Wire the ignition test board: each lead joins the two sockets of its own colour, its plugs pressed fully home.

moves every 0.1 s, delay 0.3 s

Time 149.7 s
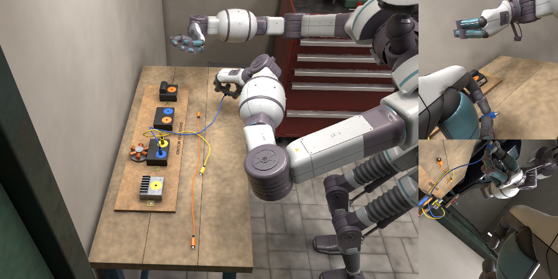C543 R468681580430475433569500428011t524536633i526581635m509554593e597697650 L513721555484596521589523462000t525457633i528432636m509445580e538683417

L483492492492511513500e499481490
L483493492492510514500i501506497e499481490
L483493492492510514500i501505497e500482491
L484493493492511513500i501506497
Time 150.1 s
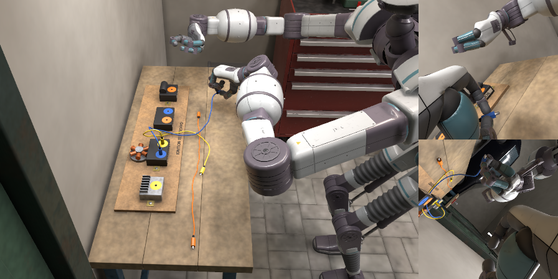C543 R468682580430475433569500428011t524536633i526581635m509554593e597697650 L505717551467594512576534445000t525457633i528432636m509444579e536674414

L483492493492511513500i501505497
L483493492491510513500i501506497
L483493492491510513500t501493497i501507496
L483493492492511513500t501494498i501506497
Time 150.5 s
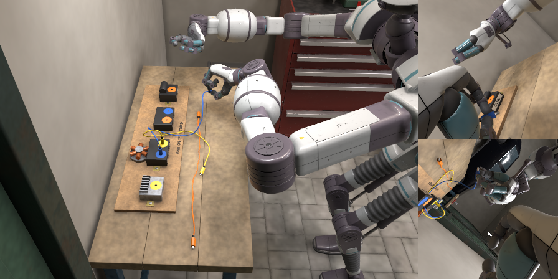C543 R468682580430475433569500428011t524536633i526581635m509554593e597697650 L497713548449586508558540429000t525457633i528432636m509444579e536666410

L483494491492511513500t501493497i501507496e503484488
L482494491492511513500t501492497i501508496e503483489
L482493491492510513500t501493497i501507496
L482493491492510513500t501492497i501508496
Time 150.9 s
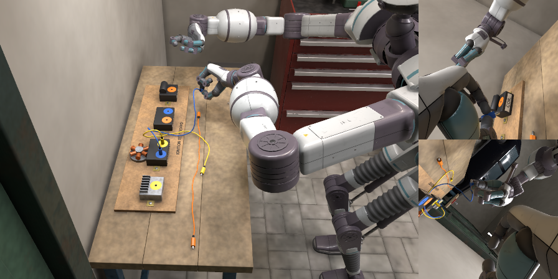C543 R468682580430475433569500428011t524536633i526581635m509554593e597697650 L488710544434575506537539416000t525457633i528432636m509444579e537660406

L483494491492511513500t501492496i502509495
L482493491491511513500t501491495i502510494
L482494491491510513500t501490495e504487490
L482494492492511513500t501492496i501509495e504490492
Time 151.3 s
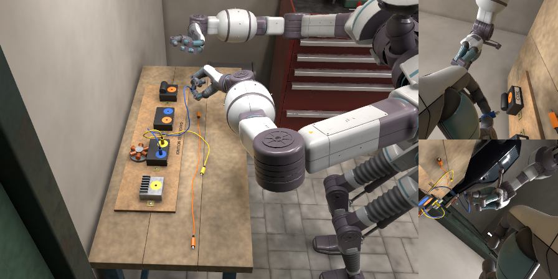C543 R468682580430475433569500428011t524536633i526581635m509554593e597697650 L480706541421561509515533407000t525457633i527432636m509444579e538653401

L481496492492511513500t500493497i501508495e504493492
L479501494492510513500t500492497i501509495e502500496
L476509497492510513500t501491496i502510494e500508500
L476517501492510513500t501490496e499518503
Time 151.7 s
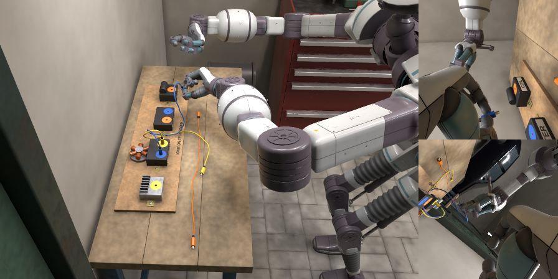C543 R468682580430475433569500428011t524536633i526581635m509554593e597697650 L472703537412545515494521403000t525457633i528432636m509444579e540648397

L477522504493509511500
L481522504495507508500
L488519503497504505500
L494513502498502503500t501492496i501509494
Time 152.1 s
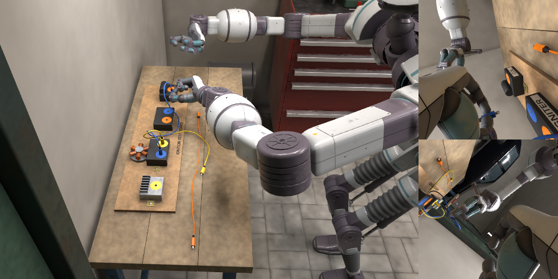C543 R468682580430475433569500428011t524536633i526581635m509554593e597697650 L461707537408530524477506403000t525456633i528432636m509444579e540652397

L498507501t501495497i501506496
L500502500t500496498i501505497
hold
hold
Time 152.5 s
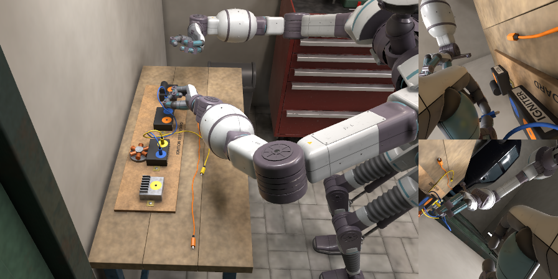C543 R468682580430475433569500428011t524536633i526581635m509554593e597697650 L456714538407525528471500404000t525456633i527432636m509444579e540661399

hold
R498498497501500499500 L500502499501500500500
R496494494503500497500 L501504498502500500500
R493490490506501495500 L502508496503500500500
R491487488507501493500 L502508495503499500500
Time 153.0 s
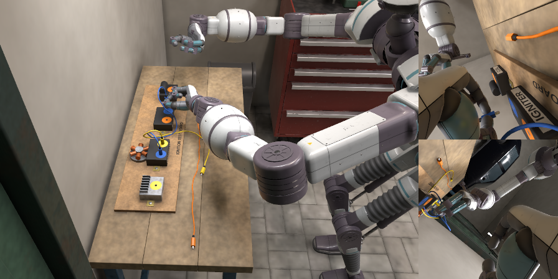C543 R468682580430475433569500428011t524536633i526581635m509554593e597697650 L456715538407525528471500404000t525457633i528432636m509444579e540662399

R493490489506501493500 L502509496502499500500i501506497
R495493493504501495500 L501507499i501505497
R498497498 L500507500
R499498500501500500500 L500504500i501506497
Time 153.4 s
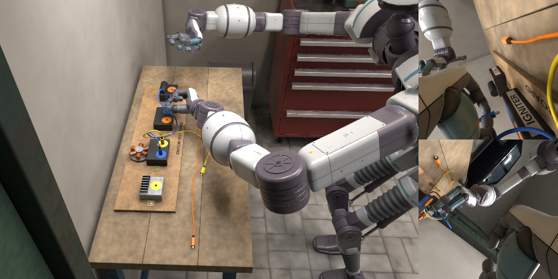C543 R465678576428485432569500427011t524536633i526581635m509554593e594692651 L457718537407524528472503404000t525457633i528432636m509444579e542669397

L500502500
hold
hold
hold
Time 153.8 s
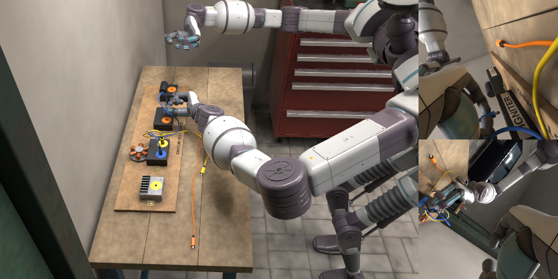C543 R463677574427491432568500427011t524536633i526581635m509554593e593689651 L457720536407524528472504404000t525457633i528432636m509444579e543673396

Lt500494498
L500500501t500493497i501508496
L500501501
L500502500
L500503500
L500504500
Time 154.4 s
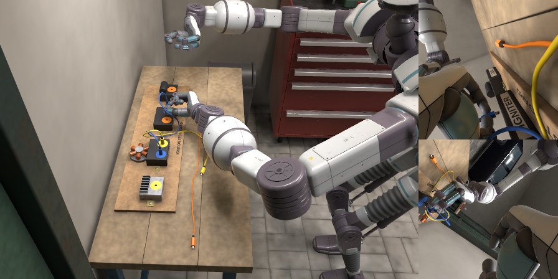C543 R463677574427491432568500427011t524536633i526581635m509554593e592689651 L457720537407524528472504404000t525457633i527432636m509444579e543673397

L500504500
L500504500
Lt501491496i502510494
L500503500t501490496i502511494
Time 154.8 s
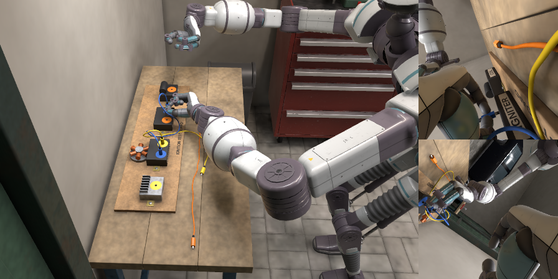C543 R463677574427491432568500427011t524536633i526581635m509554593e592689651 L457721537407523528472504404000t525457633i527432637m509444579e543674397

Lt502488495i503512493
Lt502487494i503514492
Lt502483492i503517489
Lt503477487i503523484
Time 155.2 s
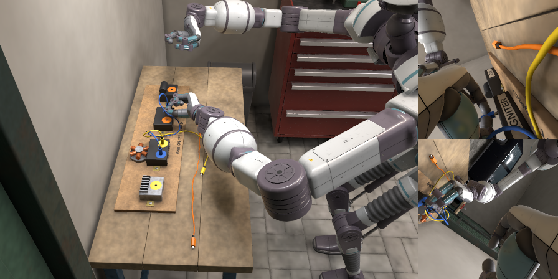C543 R464676574427491432568500427011t524536633i526581635m509554593e593689651 L457722537407523528472504404000t524457633i527432637m509444579e544675397

L500502500
L500504500t504476487i505524483
L500506499i505524483
L499508499
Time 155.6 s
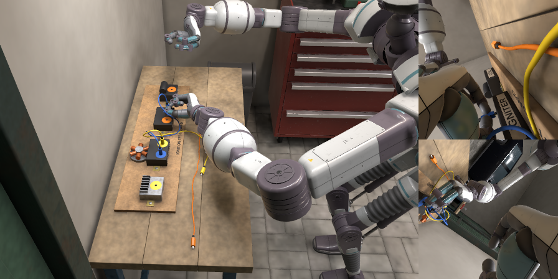C543 R463677574427491432568500427011t524536633i526581635m509554593e592689651 L457722536407524528472504404000t524456633i527432637m509444579e544675397

L499510498
L499511498
L498510498
L498510498500500500500
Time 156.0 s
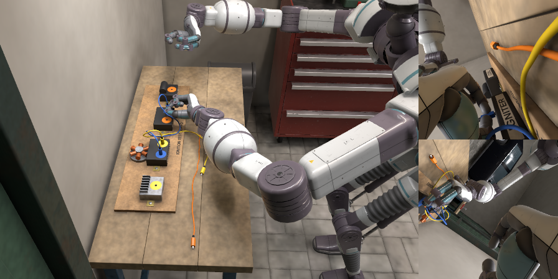C543 R464676574427491432568500427011t524536633i526581635m509554593e593689651 L457723536407523528472504404000t523455633i527432637m509444579e544676397

L498509498
L498507499
L498505499
L498503500
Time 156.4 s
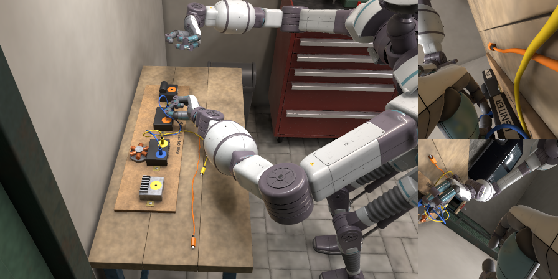C543 R464676574427490432568501427011t524536633i526581635m509554593e593689651 L457724536407523528472504404000t523455633i527432638m509444579e545679397

L498501500
hold
hold
hold
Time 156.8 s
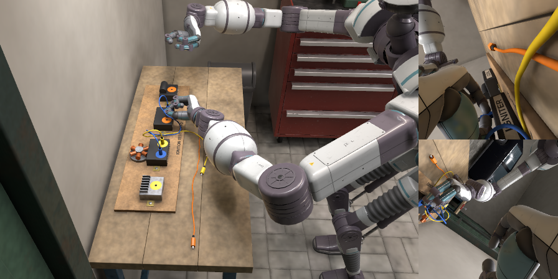C543 R464676574427491432568500427011t524536633i526581635m509554593e592689651 L457724536407523528472504404000t523455633i527432637m509444579e545678396

L498501500t504479488i505522484m500500501
Lt503491494i502509491m500501506
L499500500t501504500i499494497m500502510
Lt501509501i499488498m500500507
Lt501510502i499488500m500499505
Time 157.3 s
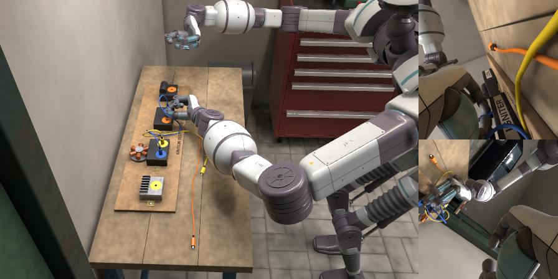C543 R464676574427491432568500427011t524536633i526581635m509554593e592689651 L457724536407523528472504404000t523455633i527432637m509444580e545678396

Lt500507501m500500505
Lt500502499i500498500
Li500501500
Lt500499500
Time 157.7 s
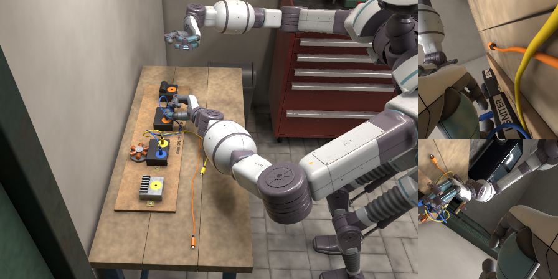C543 R463677574427491432568500427011t524536633i526581635m509554593e592689651 L457724536407523528472504404011t524464634i526420635m509445589e544678397

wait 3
R501501499499500499500 L501500499
R502502496499501497500 L503500499
R503503490498503494500 L507498498e500494496
R506504484496504490500 L512496496e501491493
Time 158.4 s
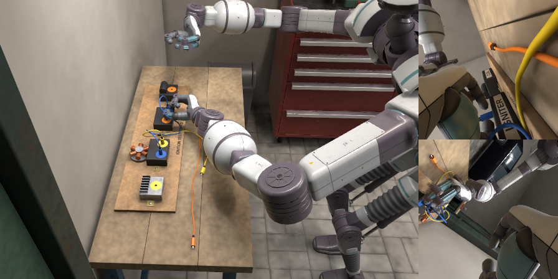C543 R463677574427491432568500427011t524536633i526581635m509554593e592689651 L457724536407523528472504404010t524464633i526420635m509446592e544678397

R509505479495505488500 L519493494
R510506477494506486500 L527488492
R510507476493506485500 L532482490
R509507476493506485500 L535476489
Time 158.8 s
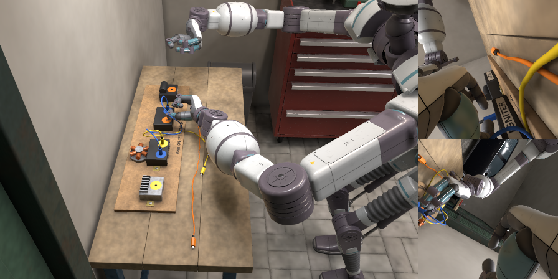C543 R465678569423496436564489424011t524536633i526581635m509554593e595690652 L461723535407523528472504404010t524464633i526420635m509446592e545676395

R509507476492506484500 L533470487e508470478
R509507476492506484500 L527468483500501500500e511470476
R508508477492505485500 L518469475501503501500e518478471
R508508478492505485500 L508472466502504503500e527491463
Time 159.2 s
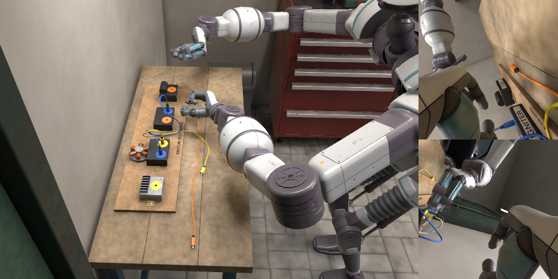C543 R468682558418508444551468421011t524536633i526581635m509554593e599691654 L475714530407523528472504404010t524464633i526420635m509446592e547668387

R507508477492506484500 L501475458503505504500
R507507477492506484500 L496479452503506505500
R507506480493505486500 L494483453503506505500
R506506484494504489500 L494488460502505504500
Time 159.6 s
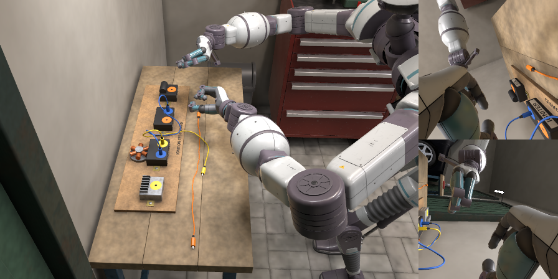C543 R472686548417522449534447422011t524536633i526581635m509554593e602692655 L482701518408520533468505405010t524464633i526420635m509446592e555658374

R504505487495504490500 L495490467502504504500
R504506488495503491500 L494491469502504504500
R504506487495504490500 L494491465502504504500
R505507484495504489500 L494490462503504505500e531531490
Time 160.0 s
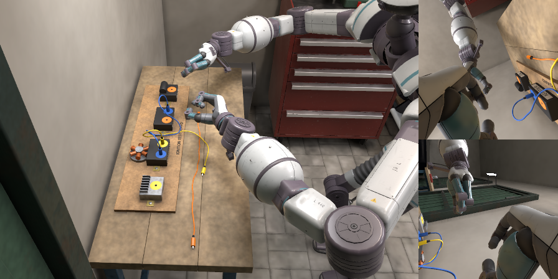C543 R475689540418533453516434427011t524536633i526581635m509554593e601692655 L481693500409513540460506409010t524464633i526420635m509446592e573668358

R505505483494504488500 L493489458503505505500e530526491
R506508482493505486500 L492488453503506505500e529523492
R506509481493506485500 L491490449503506506500e526518493
R506510479493506485500 L490492448504506506500e521513494
